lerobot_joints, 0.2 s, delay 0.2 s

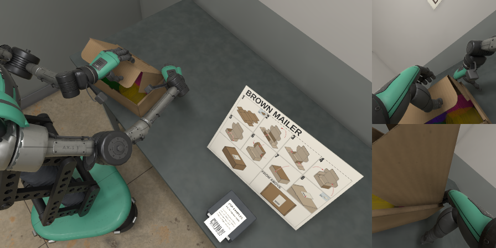R joints 46 19 -46 54 86 -52 -63, 578 -59 875, 8 20 -98, 39 89 21, 96, tips 15 -13 123, 21 105 124, 4 106 125, -13 107 121, -28 105 102. L joints 25 5 -66 113 -46 -100 64, 421 -37 1051, 53 15 -83, -81 -20 -55, 56, tips 15 -16 124, 21 -87 125, 3 -87 126, -13 -86 122, -27 -85 109. Torso joints 375. Base. Camera 198 -655 1794, 31 38 -87, 79 -61 2
{"right_j1.pos": 45.5, "right_j2.pos": 19.3, "right_j3.pos": -46.4, "right_j4.pos": 54.5, "right_j5.pos": 85.8, "right_j6.pos": -51.5, "right_j7.pos": -63.0, "right_grip.pos": 100, "right_thumb_x.pos": 14.6, "right_thumb_y.pos": -12.6, "right_thumb_z.pos": 122.6, "right_index_x.pos": 21.3, "right_index_y.pos": 105.4, "right_index_z.pos": 124.3, "right_middle_x.pos": 4.1, "right_middle_y.pos": 106.0, "right_middle_z.pos": 125.3, "right_ring_x.pos": -12.8, "right_ring_y.pos": 106.8, "right_ring_z.pos": 121.4, "right_little_x.pos": -28.0, "right_little_y.pos": 104.5, "right_little_z.pos": 102.0, "left_j1.pos": 25.0, "left_j2.pos": 5.2, "left_j3.pos": -66.2, "left_j4.pos": 113.4, "left_j5.pos": -46.3, "left_j6.pos": -100.0, "left_j7.pos": 64.5, "left_grip.pos": 58, "left_thumb_x.pos": 14.8, "left_thumb_y.pos": -16.2, "left_thumb_z.pos": 124.2, "left_index_x.pos": 21.4, "left_index_y.pos": -87.4, "left_index_z.pos": 125.3, "left_middle_x.pos": 3.4, "left_middle_y.pos": -86.7, "left_middle_z.pos": 125.7, "left_ring_x.pos": -12.9, "left_ring_y.pos": -85.8, "left_ring_z.pos": 121.9, "left_little_x.pos": -27.2, "left_little_y.pos": -85.4, "left_little_z.pos": 109.1, "t1.pos": 375.0, "forward.pos": 0.0, "left.pos": 0.0, "turn_left.pos": 0.0}

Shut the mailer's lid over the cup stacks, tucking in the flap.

{"right_j1.pos": 45.5, "right_j2.pos": 19.3, "right_j3.pos": -46.4, "right_j4.pos": 54.4, "right_j5.pos": 85.8, "right_j6.pos": -51.5, "right_j7.pos": -63.2, "right_grip.pos": 100, "right_thumb_x.pos": 14.7, "right_thumb_y.pos": -12.6, "right_thumb_z.pos": 122.6, "right_index_x.pos": 21.7, "right_index_y.pos": 106.0, "right_index_z.pos": 124.1, "right_middle_x.pos": 4.1, "right_middle_y.pos": 106.2, "right_middle_z.pos": 125.2, "right_ring_x.pos": -12.8, "right_ring_y.pos": 106.2, "right_ring_z.pos": 121.5, "right_little_x.pos": -28.0, "right_little_y.pos": 104.9, "right_little_z.pos": 102.5, "left_j1.pos": 29.7, "left_j2.pos": -0.7, "left_j3.pos": -57.7, "left_j4.pos": 114.7, "left_j5.pos": -36.7, "left_j6.pos": -106.4, "left_j7.pos": 54.3, "left_grip.pos": 62, "left_thumb_x.pos": 14.9, "left_thumb_y.pos": -9.0, "left_thumb_z.pos": 124.1, "left_index_x.pos": 21.4, "left_index_y.pos": -83.4, "left_index_z.pos": 125.2, "left_middle_x.pos": 4.4, "left_middle_y.pos": -83.7, "left_middle_z.pos": 125.7, "left_ring_x.pos": -13.0, "left_ring_y.pos": -83.8, "left_ring_z.pos": 121.9, "left_little_x.pos": -27.1, "left_little_y.pos": -86.3, "left_little_z.pos": 109.0, "t1.pos": 375.0, "forward.pos": -0.1, "left.pos": 0.0, "turn_left.pos": 0.0}
